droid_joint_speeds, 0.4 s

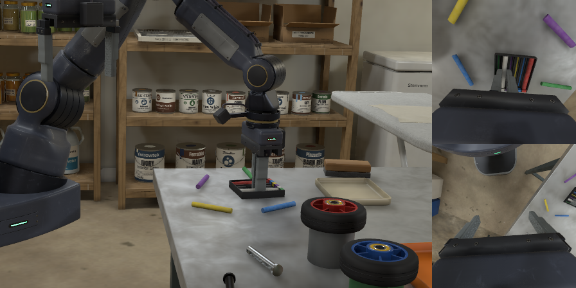R joints -69 35 -31 71 2 92 40, 370 75 265, 0 0 -100, 0 100 0, 110. L joints 22 25 -9 91 -16 55 42, 436 450 21, 0 0 -100, -89 45 0, 9. Torso joints 456. Camera 1371 -571 430, -70 67 -23, 69 73 4

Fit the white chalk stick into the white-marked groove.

[0.00, 0.00, 0.00, 0.00, 0.00, 0.00, 0.00, 0.00, 0.00, 0.00, 0.00, 0.00, 0.00, 0.00, 0.00, 0.87, 0.000]
